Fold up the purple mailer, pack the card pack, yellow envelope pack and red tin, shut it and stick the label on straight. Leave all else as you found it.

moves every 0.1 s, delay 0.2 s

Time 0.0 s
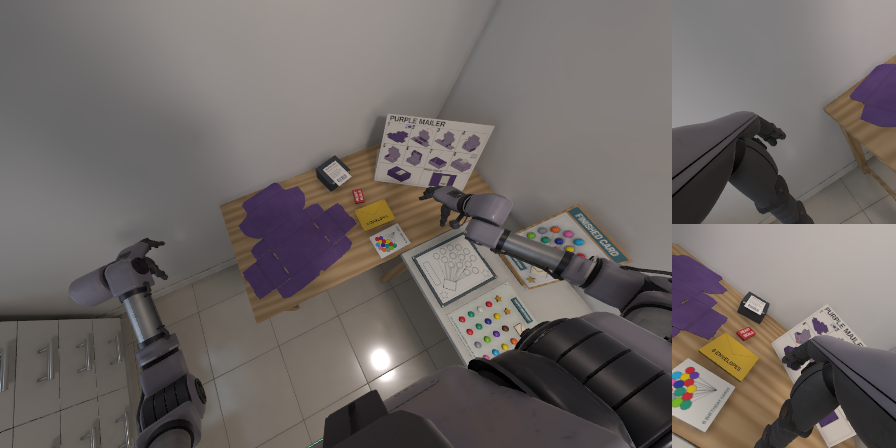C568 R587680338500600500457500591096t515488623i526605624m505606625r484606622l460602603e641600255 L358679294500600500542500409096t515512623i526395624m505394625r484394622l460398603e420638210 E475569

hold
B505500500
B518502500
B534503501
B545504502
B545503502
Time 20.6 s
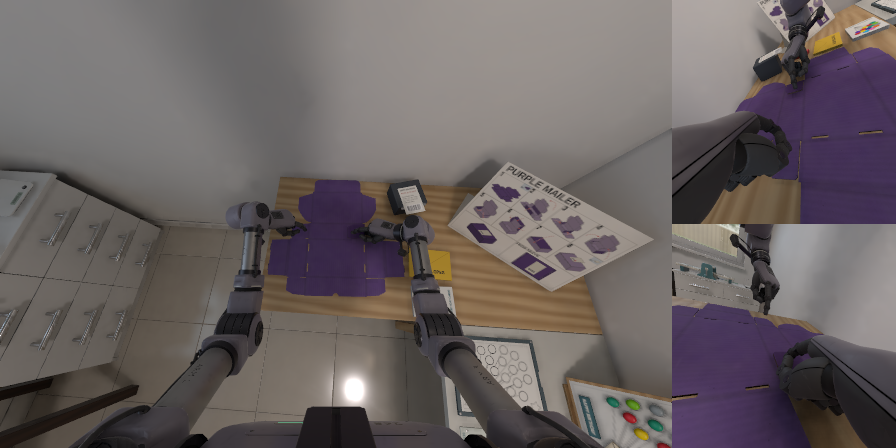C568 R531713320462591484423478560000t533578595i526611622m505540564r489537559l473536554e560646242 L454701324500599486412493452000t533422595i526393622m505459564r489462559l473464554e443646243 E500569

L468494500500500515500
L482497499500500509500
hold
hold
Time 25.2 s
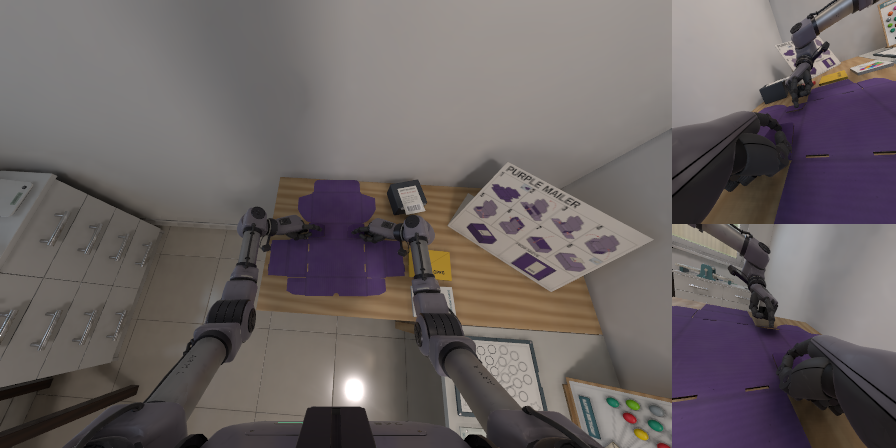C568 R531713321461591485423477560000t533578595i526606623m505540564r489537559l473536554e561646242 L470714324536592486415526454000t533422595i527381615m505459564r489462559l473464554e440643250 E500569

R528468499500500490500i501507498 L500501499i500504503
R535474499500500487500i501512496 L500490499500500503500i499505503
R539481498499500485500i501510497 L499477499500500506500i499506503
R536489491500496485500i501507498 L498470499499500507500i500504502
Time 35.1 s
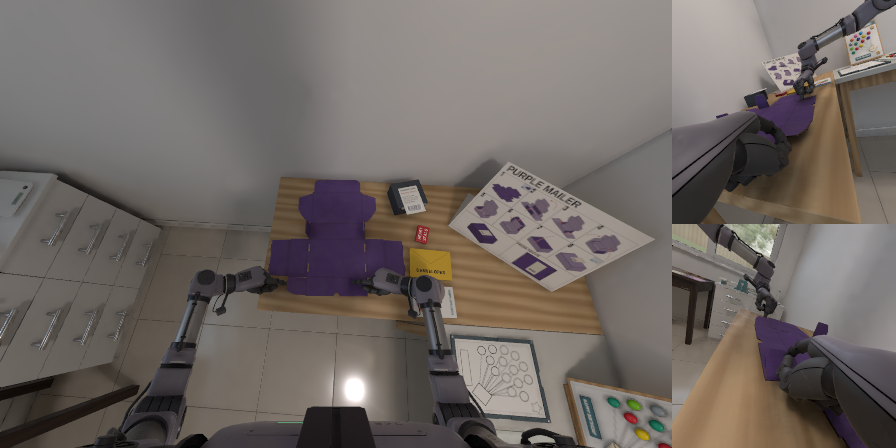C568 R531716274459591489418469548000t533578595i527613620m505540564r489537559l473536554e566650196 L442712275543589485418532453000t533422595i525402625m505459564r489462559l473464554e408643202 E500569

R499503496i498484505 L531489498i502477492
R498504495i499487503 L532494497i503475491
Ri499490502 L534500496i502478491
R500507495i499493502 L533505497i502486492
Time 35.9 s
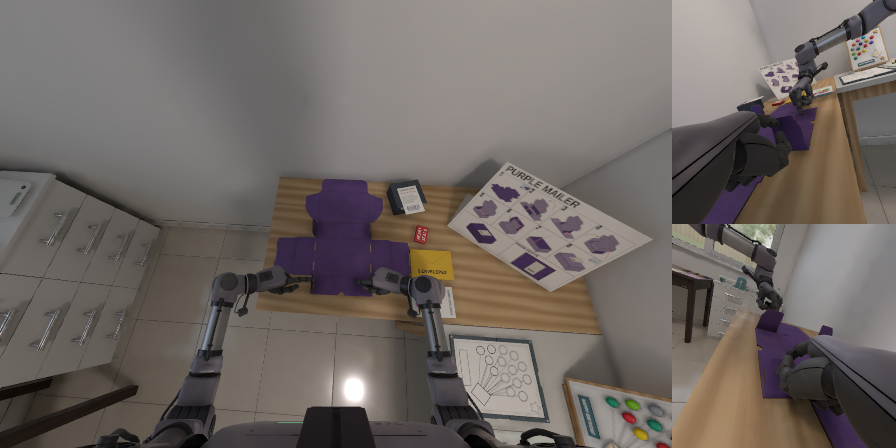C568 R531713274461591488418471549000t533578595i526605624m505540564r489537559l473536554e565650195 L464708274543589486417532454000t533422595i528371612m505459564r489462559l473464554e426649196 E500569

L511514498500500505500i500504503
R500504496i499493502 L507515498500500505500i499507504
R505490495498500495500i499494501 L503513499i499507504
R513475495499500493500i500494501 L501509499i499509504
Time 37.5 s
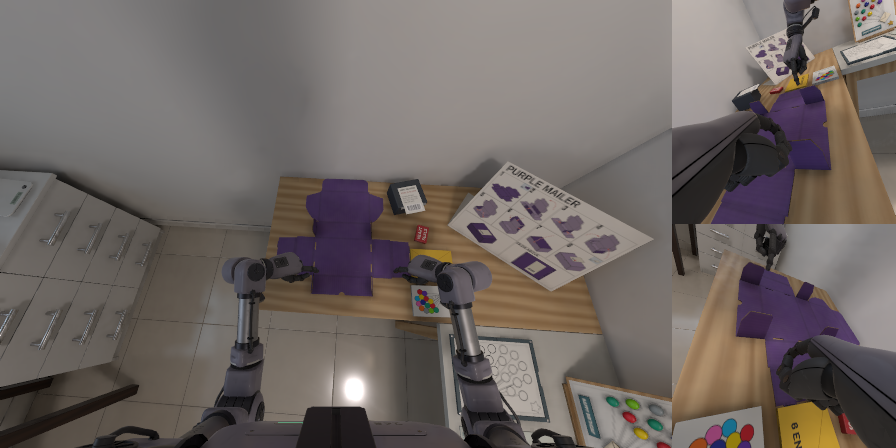C569 R569696281510598484423518562000t533578595i526610621m505540564r489537559l473536554e580647196 L469695285518597486412510454000t533422595i526391622m505459564r489462559l473464554e447651201 E500569

R520504512500506494500 L503522510500500502500
R507502503500502497500
R500500500
L499501499
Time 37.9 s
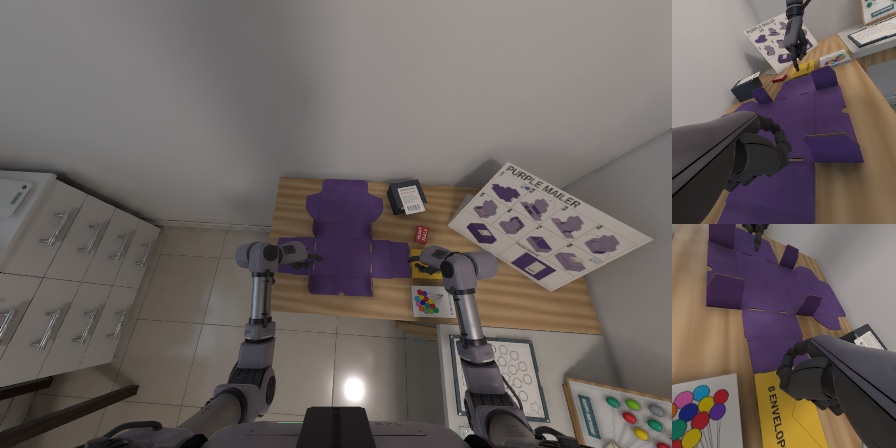C568 R581698289518596480434527570000t533578595i526610621m505540564r489537559l473536554e583647203 L471704294514598485411506454000t533422595i526390621m505459564r489462559l473464554e452652214 E500569

hold
hold
R500481499 L500479500
R499462498500500501500 L499459499
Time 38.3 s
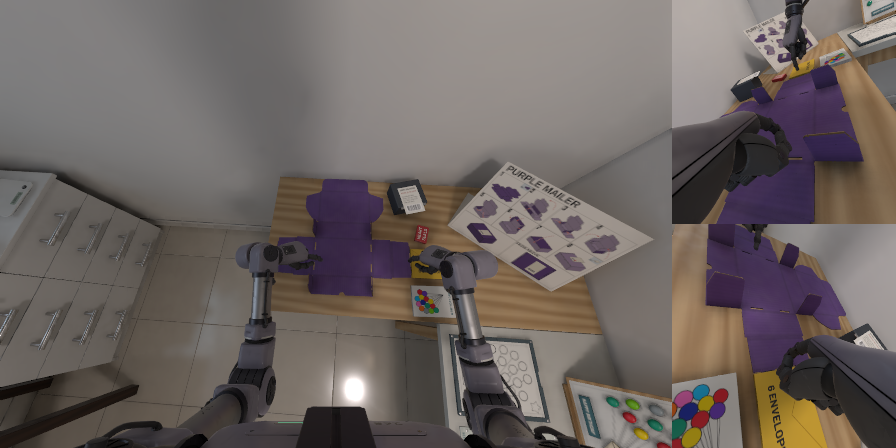C568 R581698289519596480434527570000t533578595i526610621m505540564r489537559l473536554e583647203 L471704294514598486411506454000t533422595i526390621m505459564r489462559l473464554e452652214 E500569

R496457492500502503500 L494454496
R490465484499505505500 L485462490
R483478475498507508500 L472476481499501500500
R479489469499508510500 L463489475
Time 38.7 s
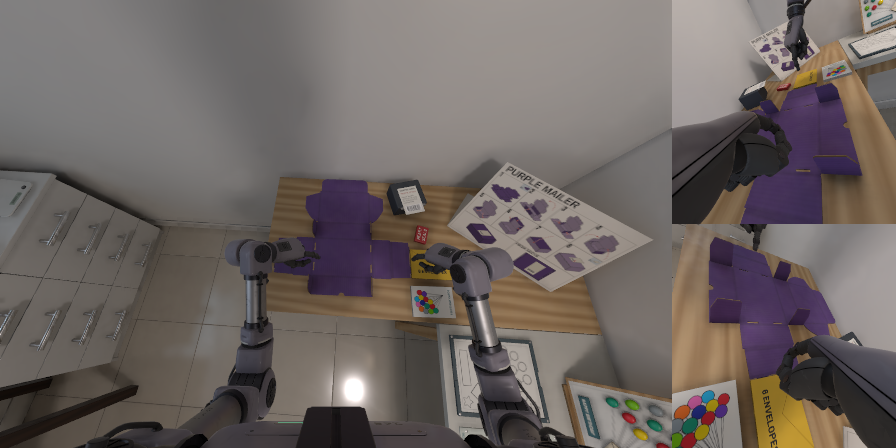C568 R579684286516597481434525571000t533578595i526610621m505540564r489537559l473536554e589645202 L469688293514598486412506454000t533422595i526390621m505459564r489462559l473464554e452652213 E500569

R477499465499509511500 L459499471499501500500
R475507463499510512500 L459505471
R477515467499509512500 L467517478500501499500
R481522472499507511500 L477529484500501498500
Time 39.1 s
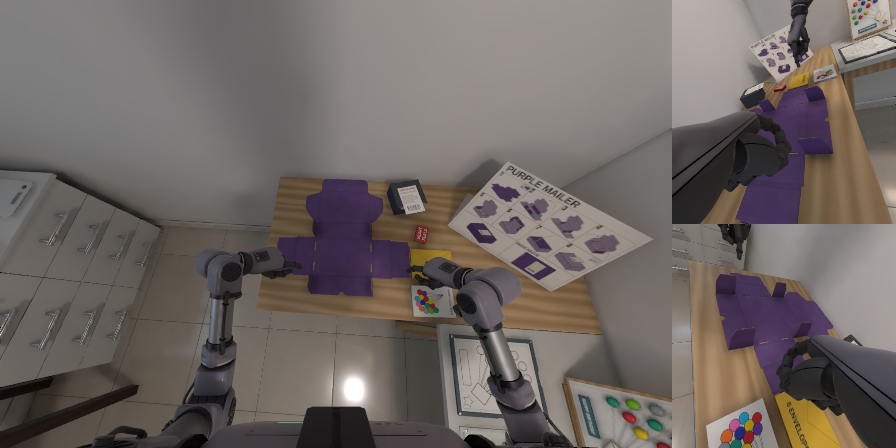C568 R570680273500598478441518579000t533578595i526610621m505540564r489537559l473536554e597638189 L454684282513598486411505455000t533422595i526390621m505459564r489462559l473464554e431651204 E500569

R486531482499505509500 L493536491500501493500
R488537491500503509500 L506537497500500488500
R487536498501501512500 L512533501500500485500
R485531500501500514500 L516527501499500484500
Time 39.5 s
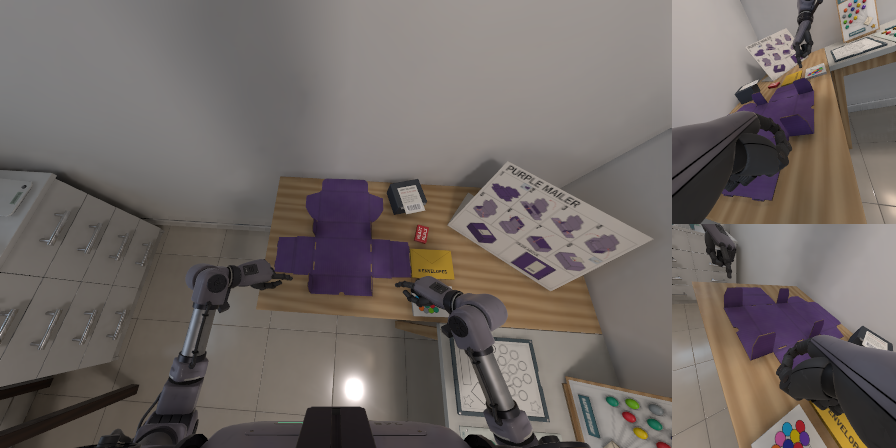C569 R561691263483596477447510584000t533578595i526610621m505540564r489537559l473536554e592635174 L447696276520597485411511456000t533422595i526390621m505459564r489462559l473464554e415645196 E500569

R479517502500500512500 L522516499499500486500
R472506502500500509500 L528507499500500489500
R471501501 L529502499
R473501501 L527501498
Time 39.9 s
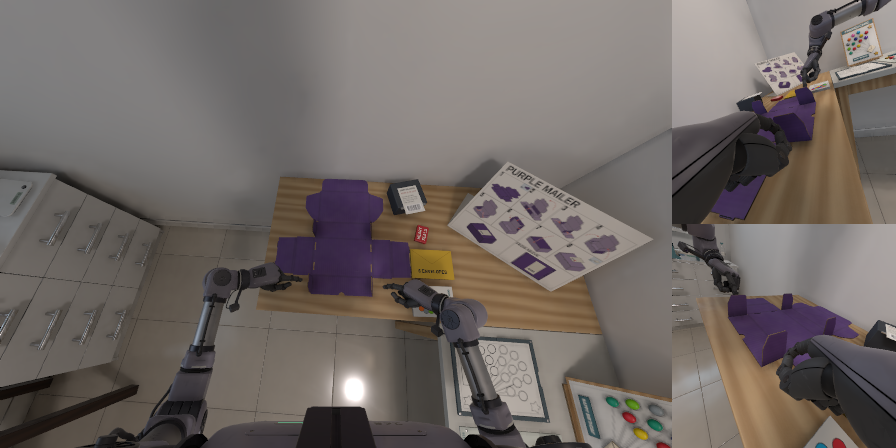C568 R552701263466591478446500584000t533578595i526610621m505540564r489537559l473536554e586638175 L456706276540590484415530456000t533422595i526390621m505459564r489462559l473464554e418647199 E500569

R475504501 L525504498500500501500
R476508501500500499500 L524508499500500502500
R479512501500500498500 L522511499500500503500
R481515501500500497500 L518513499500500504500
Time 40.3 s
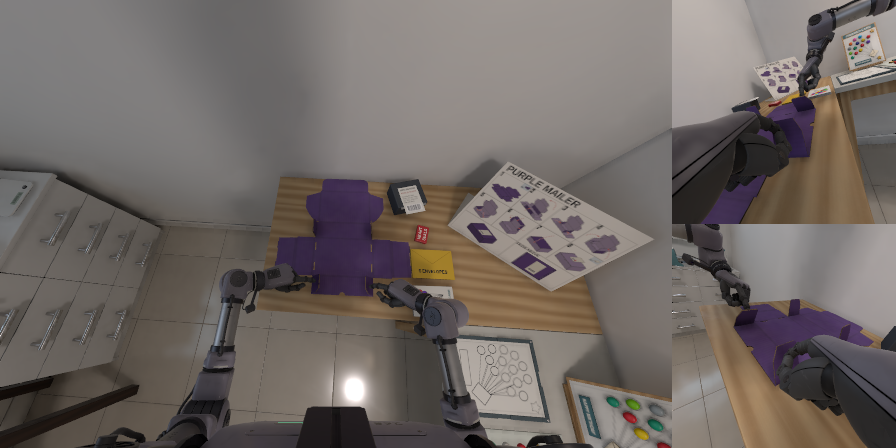C568 R541703263464591478446499584000t533578595i526610621m505540564r489537559l473536554e569643175 L468707276542589484416532456000t533422595i526390622m505459564r489462559l473464554e429650198 E500569

R486516501500500496500 L513515500500500505500i500499500
R491515500500500496500 L508514500500500505500
R496512500 L504511500
R498509500i500499500 L502509500i500500499
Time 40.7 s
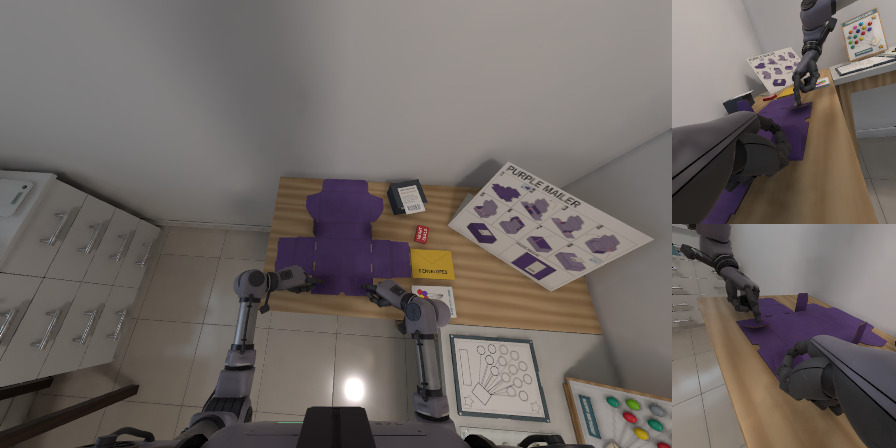C568 R533709263468592478446501584000t533578595i526610621m505540564r489537559l473536554e554645177 L475713275537592484414527456000t533422595i526390621m505459564r489462559l473464554e441651199 E500569

hold
R501504499 L501503500500500503500i500503501
R507489498497500496500 L500488500499499506500
R515472499497500494500 L500473500499499508500i499505503
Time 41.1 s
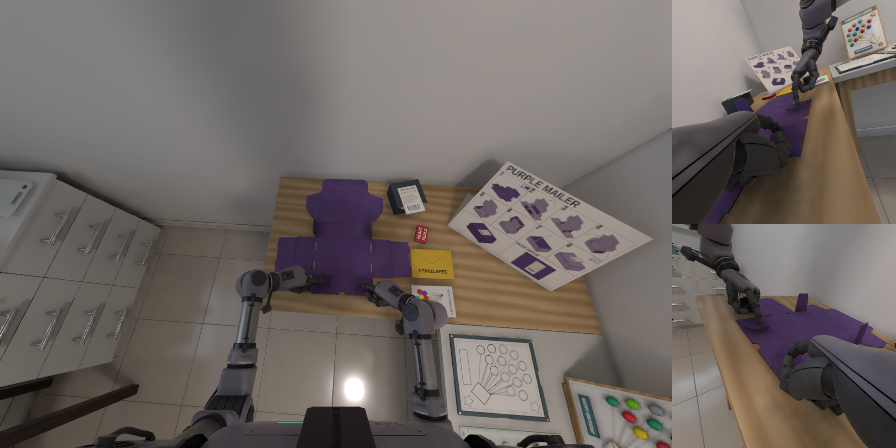C569 R533710264467593481446498584000t533578595i526610621m505540564r489537559l473536554e552645177 L475715275537592485414528456000t533422595i527386619m505459564r489462559l473464554e442651200 E500569

R524465499497500493500 L499465500500500509500
R530470499498500491500 L498465502500500508500
R535478499499499489500 L500469515500500508500i500499500
R537486500499498489500 L503475529499500508500i500499499
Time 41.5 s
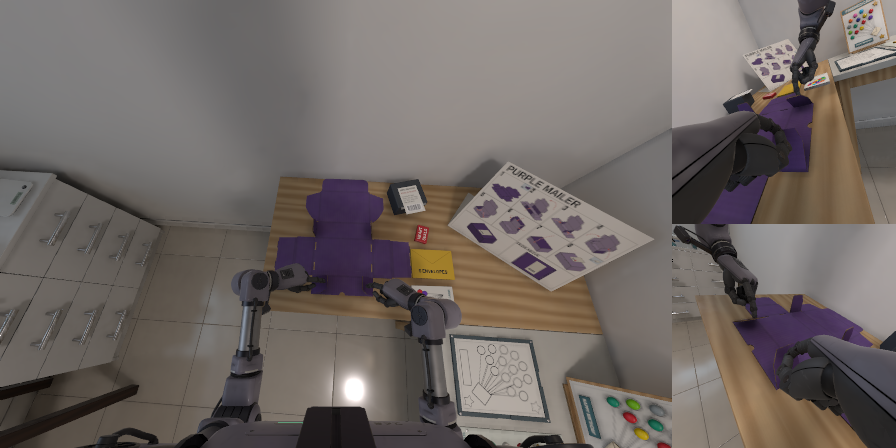C568 R541699263475594478447505584000t533578595i526610621m505540564r489537559l473536554e555644175 L474704275528595486412519456000t533422595i526391622m505459564r489462559l473464554e446651196 E500569

R531494507501493492500 L507486544500500507500
R522500515503487495500 L508498549500501506500
R518502518504484496500 L507516542500501505500
R518501519504483496500 L506528529500500504500
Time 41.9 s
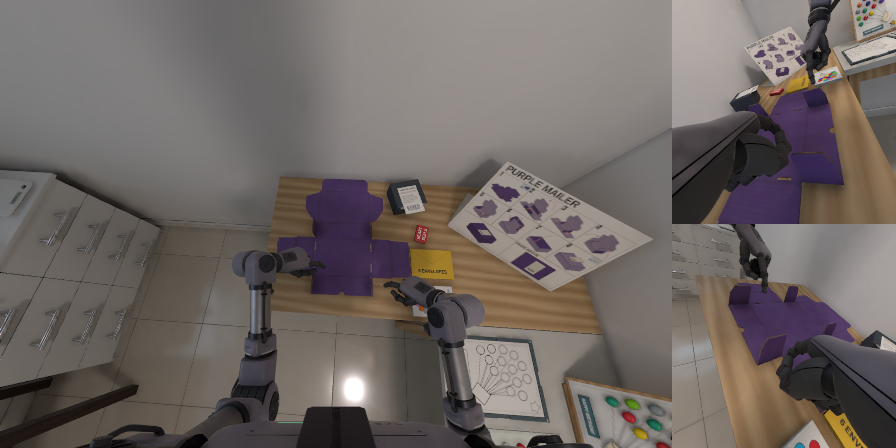C569 R555694264489597478442512581000t533578595i526610621m505540564r489537559l473536554e570643176 L476695289518597486411509455000t533422595i526390621m505459564r489462559l473464554e455651206 E500569

R518501517503483496500 L504522512
R519502518503483496500 L501509503
R523502523503486495500 L499502501
R529503527502488494500
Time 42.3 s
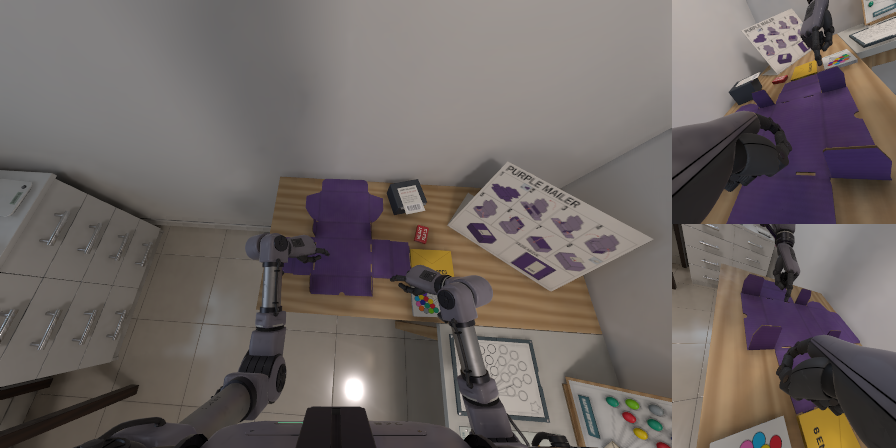C568 R565695274502599483422512562000t533578595i526610621m505540564r489537559l473536554e583645189 L477704300513598485410505456000t533422595i526390621m505459564r489462559l473464554e458650220 E500569

R533504530501492492500
R535505532500497491500
R536506533500499491500
R533505531500500491500
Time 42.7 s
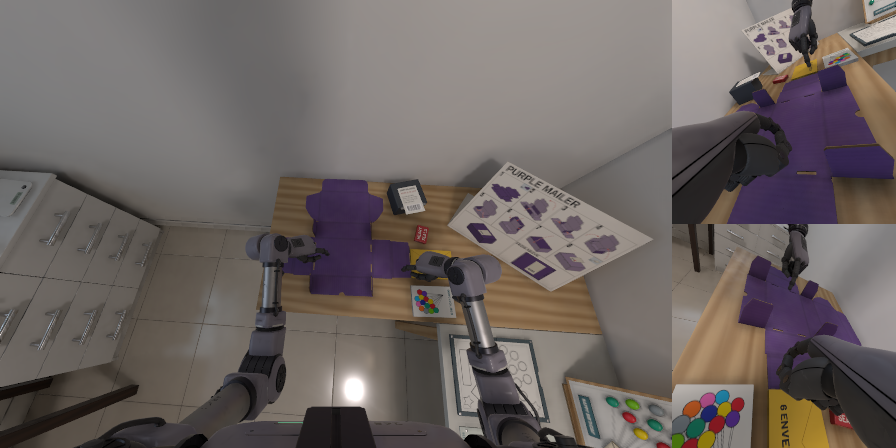C568 R577697285513598485417519552000t533578595i526610621m505540564r489537559l473536554e589645200 L477704300513598485410505456000t533422595i526390621m505459564r489462559l473464554e458650220 E500569

R520503519
R506501506
R500500499500500499500
L500500499
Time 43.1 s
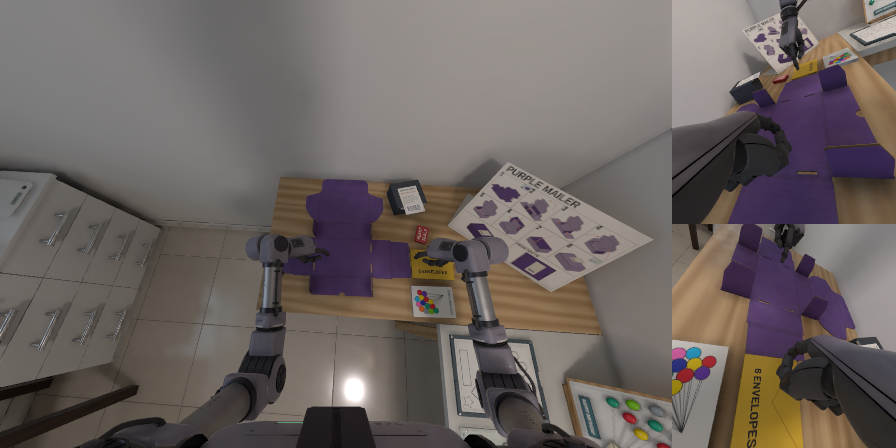C568 R589698295522596485419527552000t533578595i526610621m505540564r489537559l473536554e590645213 L477704300513598485410505456000t533422595i526390621m505459564r489462559l473464554e458650220 E500569

hold
hold
hold
R498501498500502500500 L500507496
R496501496501504500500 L500514491
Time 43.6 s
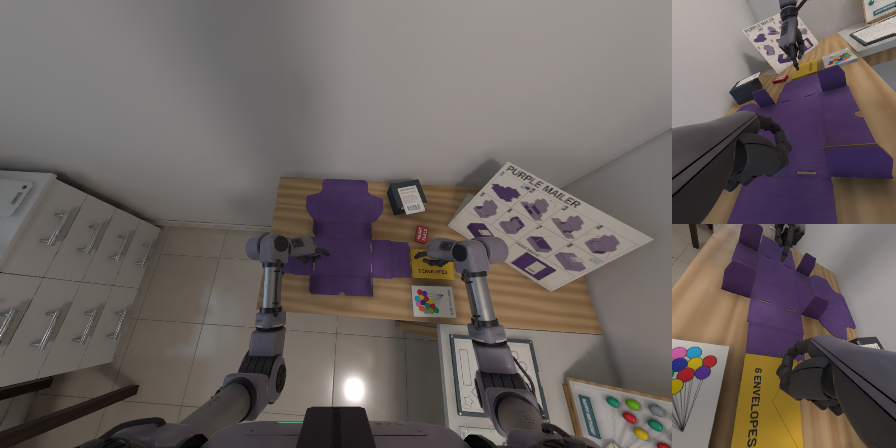C568 R589698295523596485419527552000t533578595i526610621m505540564r489537559l473536554e590645213 L477704300513598485410505456000t533422595i526390621m505459564r489462559l473464554e458650220 E500569

R495501494500505500500 L500516488
R495501494500505500500 L500516490
R495501496500505500500 L500515495
R495501496500505500500 L499513498
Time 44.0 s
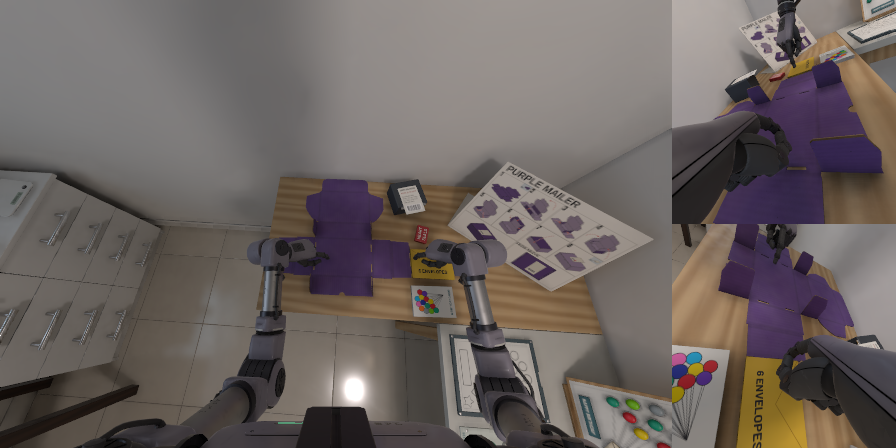C569 R587699293522596484422527556000t533578595i526610621m505540564r489537559l473536554e589645210 L477709296513598485410505456000t533422595i526390621m505459564r489462559l473464554e457651217 E500569

R495501495500505500500 L499510500
R496502495500505500500 L499509499
R496501496500505500500 L498508499i500502501
R496500496500505500500 L496507500
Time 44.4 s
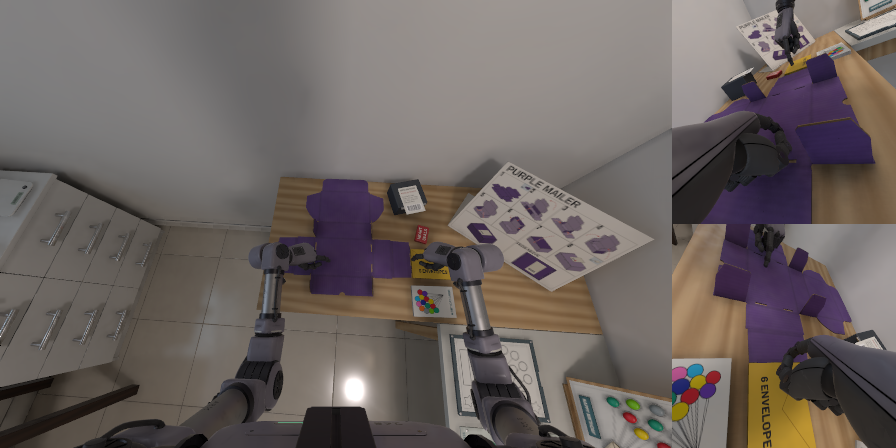C568 R585699291521596483426527561000t533578595i526610621m505540564r489537559l473536554e587646207 L477713295515598486410507456000t533422595i527387620m505459564r489462559l473464554e456651217 E500569

R496501495500505500500 L492506500499499503500
R496501495500505500500 L489505501
R495501495500505500500 L486504501i499508504
R495501495500504500500 L487503500i499510505
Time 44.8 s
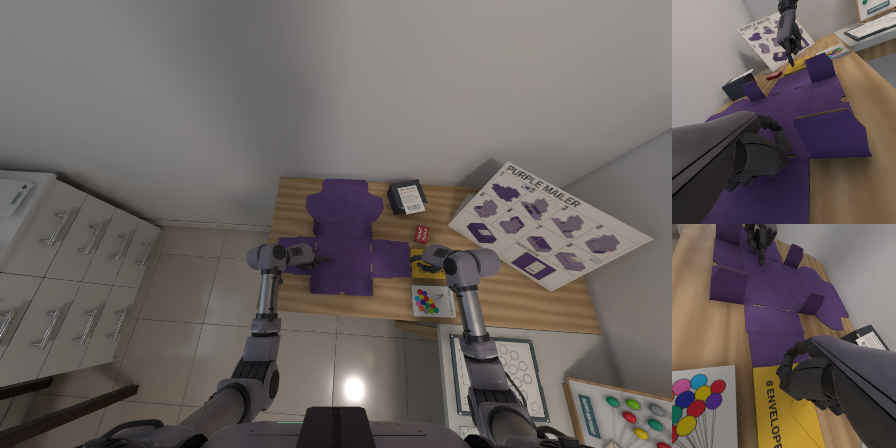C568 R583700289519596481431527567000t533578595i526610621m505540564r489537559l473536554e585647205 L476714295516598486410509457000t533422595i527382618m505459564r489462559l473464554e454651217 E500569

R497501497 L491503499i499512506
R499500499500501500500 Li499514506
Li498515507
Li498517507
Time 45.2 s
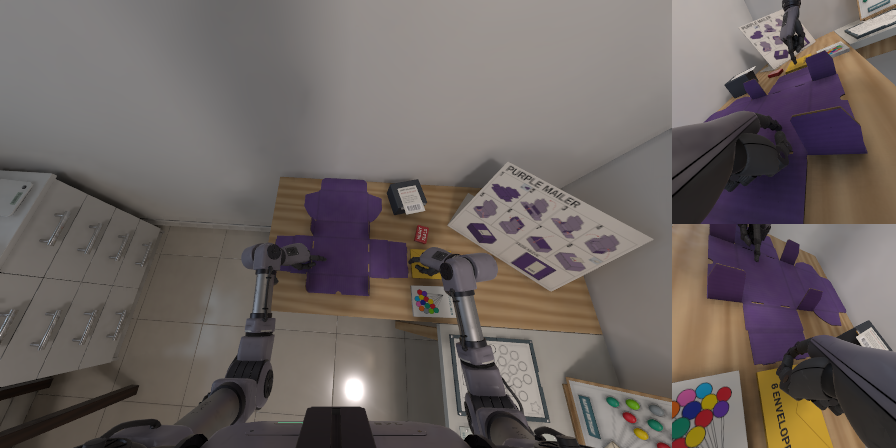C568 R581700288518596480435527571000t533578595i526610621m505540564r489537559l473536554e583647202 L472714296515598486411508456000t533422595i528380617m505459564r489462559l473464554e450652217 E500569

Li498518507
Li498520507
Li498521507
R498500499 Li498521507
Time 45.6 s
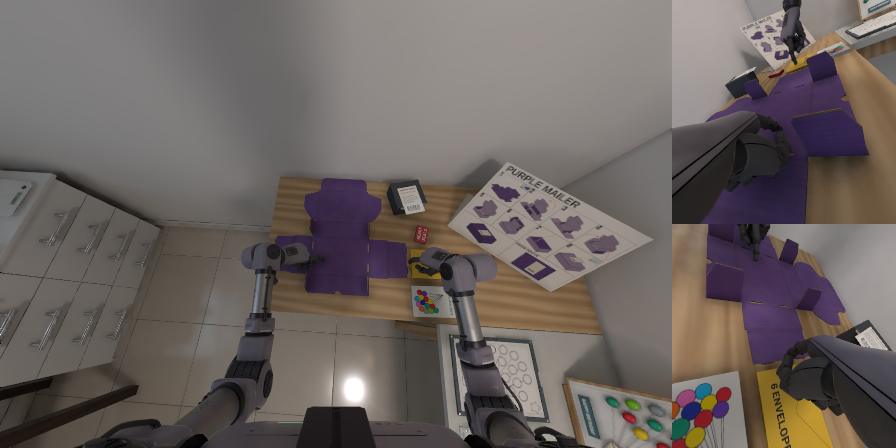C568 R581700288518596480435527571000t533578595i526610621m505540564r489537559l473536554e583647202 L472714296516598487411508456000t533422595i527383618m505459564r489462559l473464554e450652217 E500569

hold
Li498521507
R499501499 Li498522507
Li498522506
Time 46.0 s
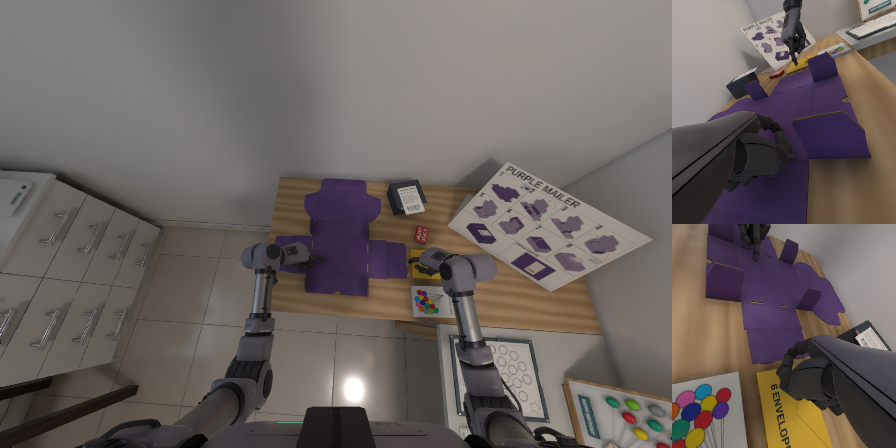C568 R581700288518596480435527571000t533578595i526610621m505540564r489537559l473536554e583647202 L472713296516598487411509456000t533422595i527385619m505459564r489462559l473464554e450652217 E500569

R499503498 L494507497i498522506
R499507497500501500500 L491507497i498522506
R498510496500502500500 L490507497i498523506
R497511496 L492507497i498524506
R498511497500501500500
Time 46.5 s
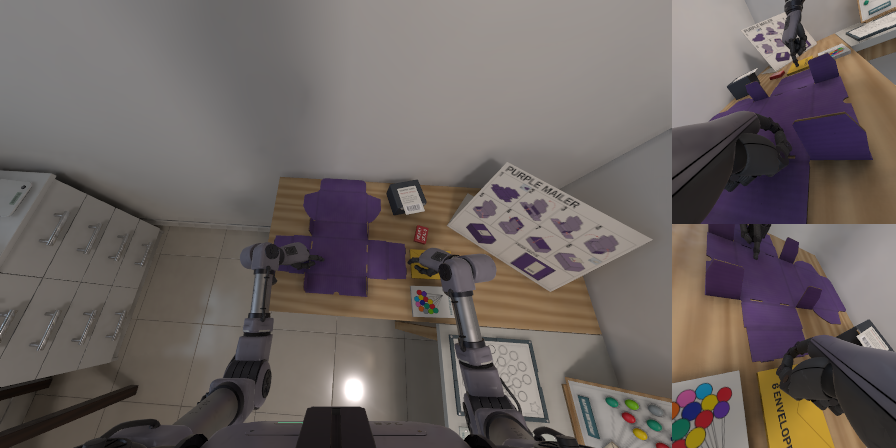C568 R581701287518596480435527571000t533578595i526610621m505540564r489537559l473536554e582647201 L471713296517598487411510456000t533422595i527387620m505459564r489462559l473464554e449652217 E500569

R499511498 Li498524506
R497509499 Li497525506
R495506500
R495504500500500504500 L495508496i497525505
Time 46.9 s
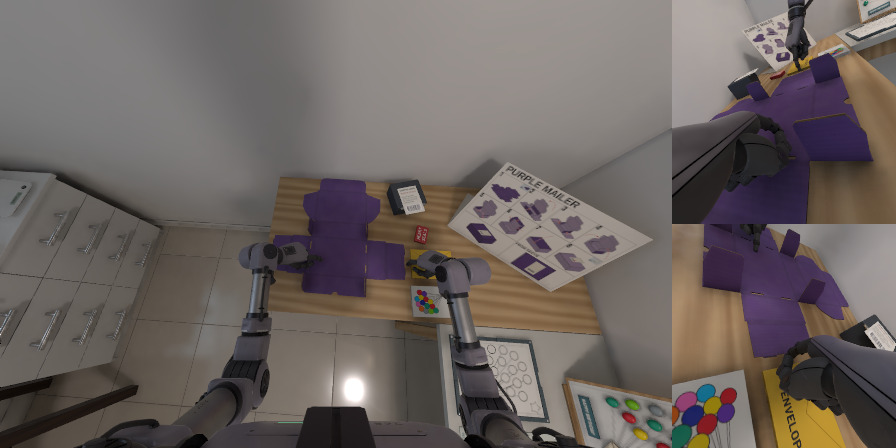C568 R581706286518596479437527572000t533578595i526610621m505540564r489537559l473536554e580648201 L471713296517598487411510456000t533422595i527388621m505459564r489462559l473464554e448652217 E500569

R498506499500500510500
R500509497501500515500 Li498525505
R501510497501500517500
R500510497500500518500
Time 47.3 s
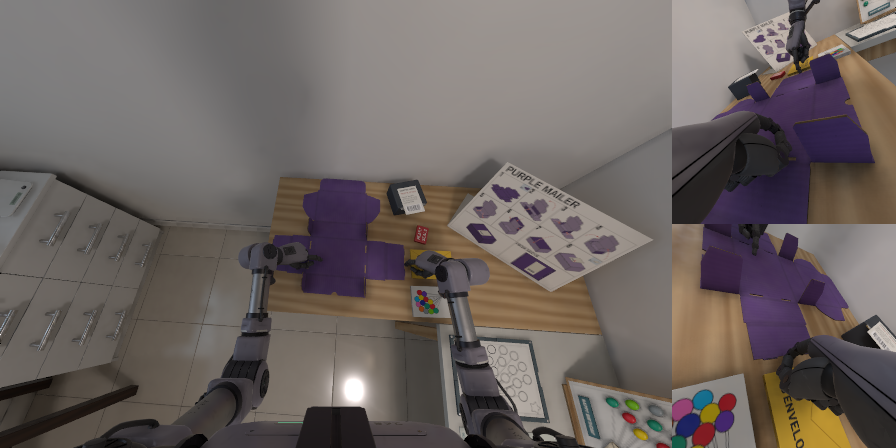C568 R579708287511597480435522573000t533578595i526608622m505540564r489537559l473536554e582647201 L471713297518598487411511456000t533422595i526390621m505459564r489462559l473464554e448652217 E500569

R499510497500499518500i500503499
R498508497500499518500i500504499
R497506497500500517500
R496502498501500516500i501506498 Li498522504
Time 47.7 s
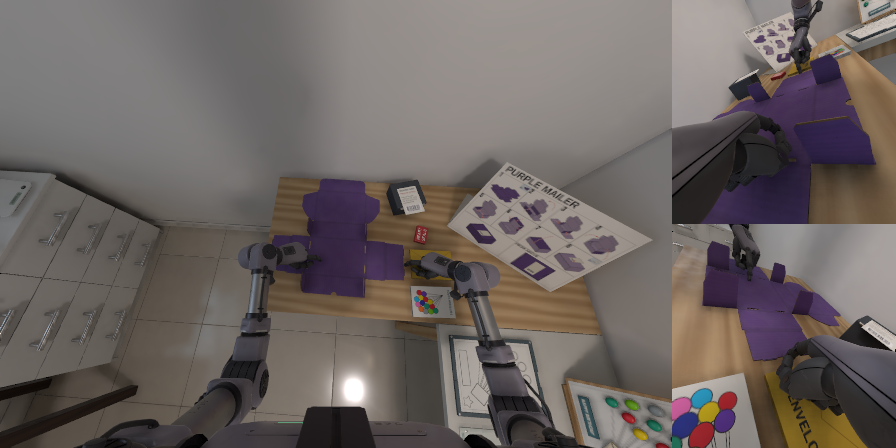C568 R579712287483597482431501573000t533578595i526607622m505540564r489537559l473536554e596641203 L471713297518598488411511456000t533422595i526391622m505459564r489462559l473464554e447652217 E500569

R495498499501500515500i501508497 Li498521504
R493493499501500512500
R490488500 Li498521504
R488486500500499502500i501510497 Li498520504
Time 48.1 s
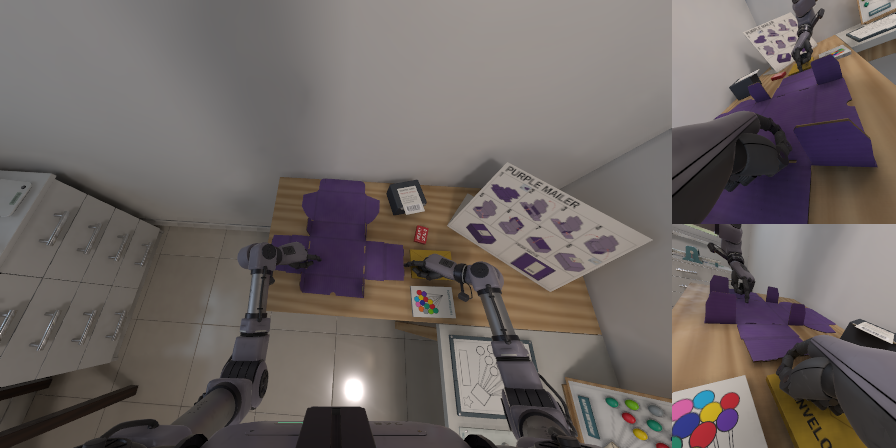C568 R578712286464592484433487573000t533578595i526605623m505540564r489537559l473536554e600640206 L470713297518598488411511456000t533422595i526393622m505459564r489462559l473464554e447652217 E500569

R486486499i501511496
R493491499499499499500 Li498519504
R508500498499499497500i501513495 Li498518504
R516509498499499494500i501511495 Li498517504
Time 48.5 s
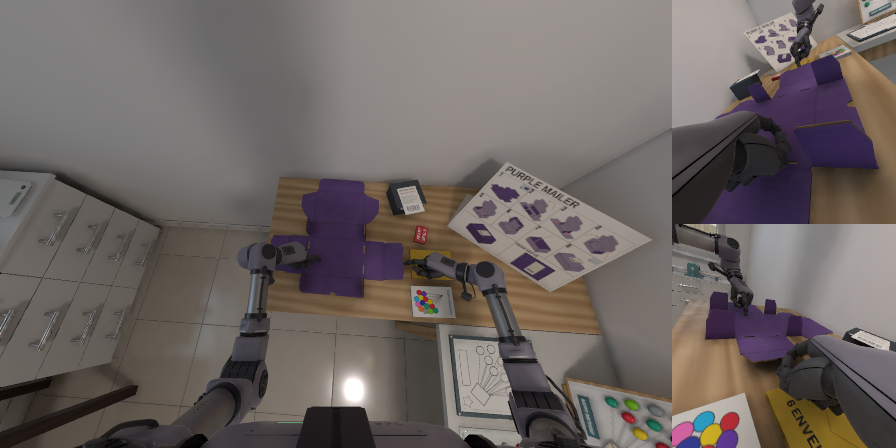C568 R576706287459590484434483573000t533578595i526605623m505540564r489537559l473536554e602638204 L470713297518598488411511456000t533422595i526394622m505459564r489462559l473464554e447652217 E500569

R516517498499499492500i500499500 Li498517504
R504518498500500494500i499494502 Li498516504
R491513499500500497500i499494503
R482507500500500500500 Li498516504
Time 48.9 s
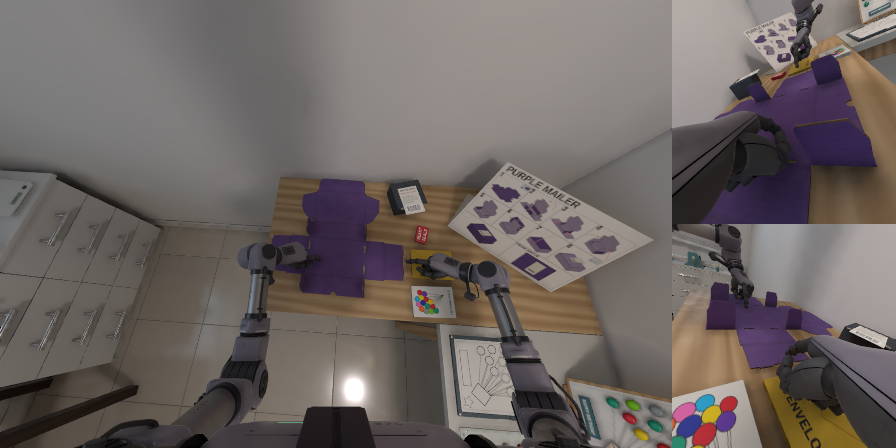C568 R581709286466592483432489573000t533578595i527617618m505540564r489537559l473536554e603638205 L470713297518598488411511456000t533422595i526392622m505459564r489462559l473464554e447652217 E500569

R477503501500500503500i500498501
R475500500500500505500i500499500 Li498516504
R474497500500500507500
R478491500501500506500 Li498515504
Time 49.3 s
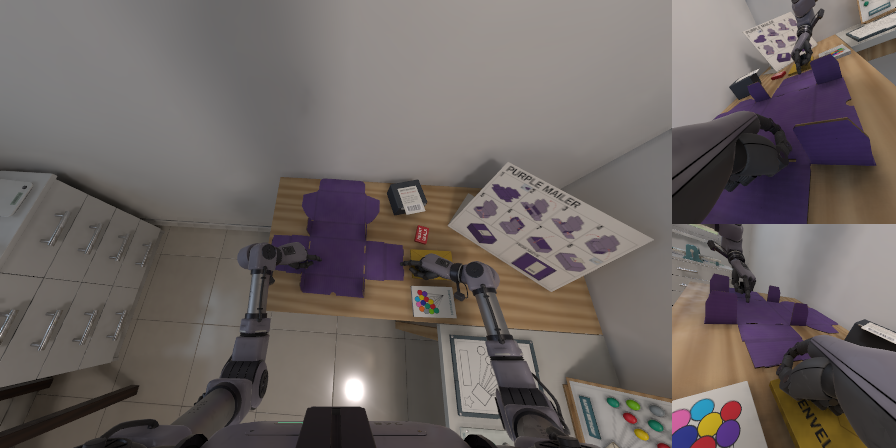C568 R574713287466593483433489573000t533578595i527611621m505540564r489537559l473536554e597642205 L470713297518598488411511456000t533422595i526391622m505459564r489462559l473464554e447652217 E500569

R486484500501500503500
R488480500
R486479500
R480481500499500500500 Li499515504
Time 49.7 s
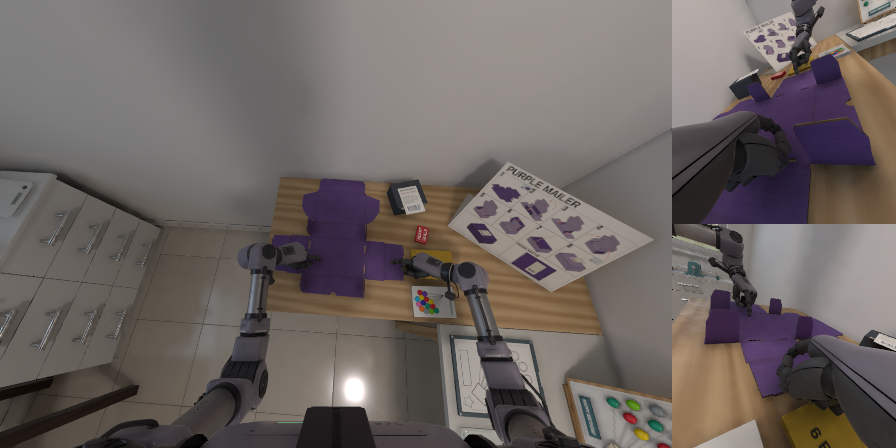C568 R564708288459590484434483573000t533578595i526610621m505540564r489537559l473536554e593643203 L470713296518598488411511456000t533422595i526391622m505459564r489462559l473464554e447652217 E500569

R476482500499500498500
R489491499500500496500 L500507496i499514504
R515505498500500496500 L502503496
R537510497499500495500 L501495497
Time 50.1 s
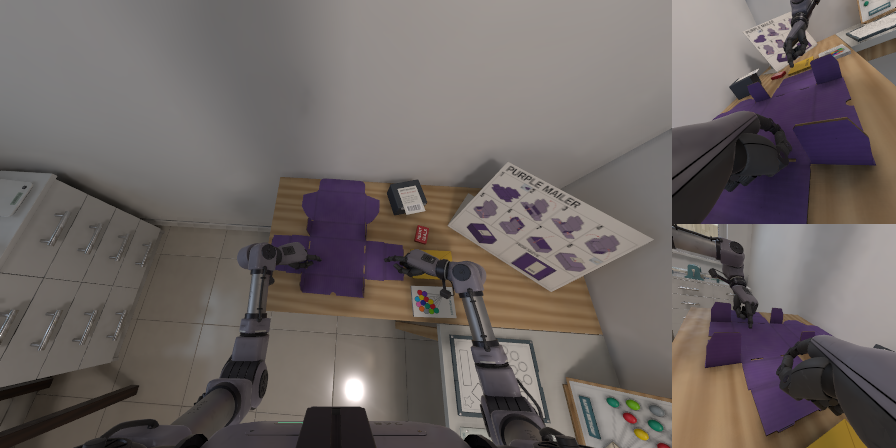C568 R556700288461591484433485573000t533578595i526610621m505540564r489537559l473536554e589645201 L470713296518598488411510456000t533422595i526391622m505459564r489462559l473464554e448652217 E500569

R545503497499500494500 L495484499498502504500
R544494496499500492500 L486476502499502504500i499510502
R543485497500500489500 L479475507500502505500i500495499
R528473499500498490500 L475483506500501506500i501490497
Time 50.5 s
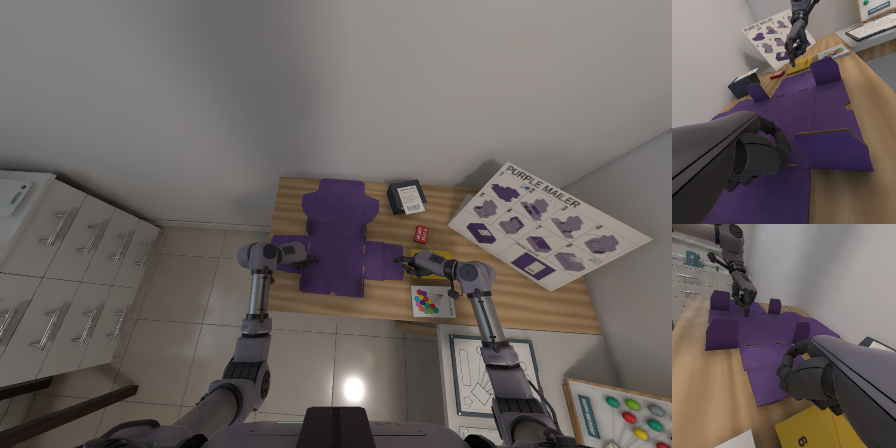C569 R569702287468593483432490573000t533578595i526610621m505540564r489537559l473536554e597641201 L469709296515598486410507456000t533422595i525403625m505459564r489462559l473464554e448652217 E500569

R506459501501496492500 L471491506500501507500i501490497
R483455506503493495500 L468496506500500508500i501491497
R468462510503491496500 L467497506500500508500
R459478514503490497500 L468497505500500508500
